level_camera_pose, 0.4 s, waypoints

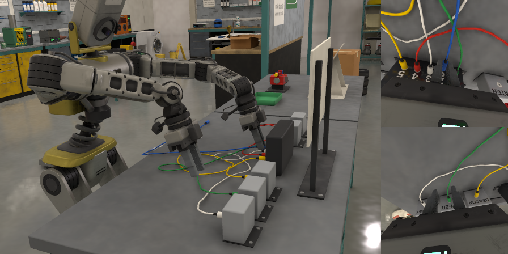R -1 395 939, 31 94 -15, 42 0 91, 31. L 220 442 1235, 31 94 -14, 41 0 91, 12. Base. Camera 491, -1 29 96, 100 4 0
R500599485531594485542500591031 L555611559531594486541500591012 B500500500

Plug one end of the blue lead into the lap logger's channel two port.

L558611558531594486541500591000
